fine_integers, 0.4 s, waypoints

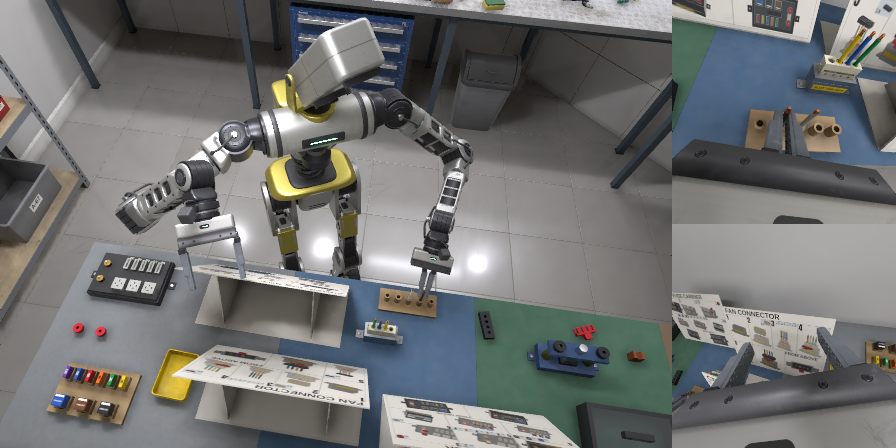R 454 -331 419, 82 -4 -57, -5 -100 0, 89. L 487 182 73, 65 -43 -63, -55 -83 1, 6. Base. Camera 895 -248 1229, -51 19 -84, 31 95 3
45448,-33065,41939,27634,-663,14430,8879,48658,18151,7349,25174,-7551,11975,588,0,0,0

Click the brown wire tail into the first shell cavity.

45448,-33065,41942,27633,-663,14431,8879,49203,17898,13059,24825,-8167,11817,0,-12,-1,1
